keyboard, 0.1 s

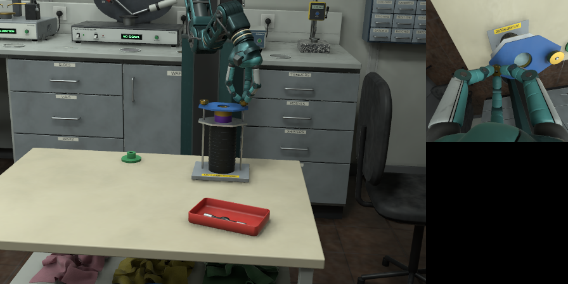R 101 357 1594, 0 100 1, -68 -1 73, 14, tips 0 -15 152, 13 8 153, -13 8 153. Base. Camera 602, 1 30 95, 100 -3 0

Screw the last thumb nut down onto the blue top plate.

> r2 q12
